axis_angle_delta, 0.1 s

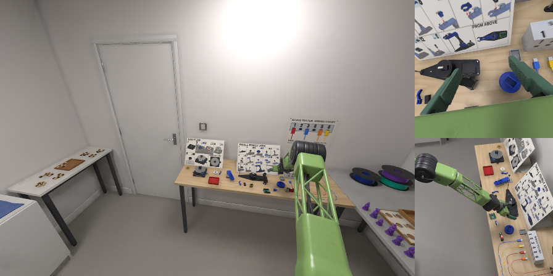R 1217 -191 135, 68 8 -73, 14 -99 1, 102. Base. Camera 31 211 970, 89 16 -42, 18 -98 0

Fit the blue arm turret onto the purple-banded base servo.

position: -1.4 -4.5 -1.6; rotation: 0.03 0.20 0.98 7.7
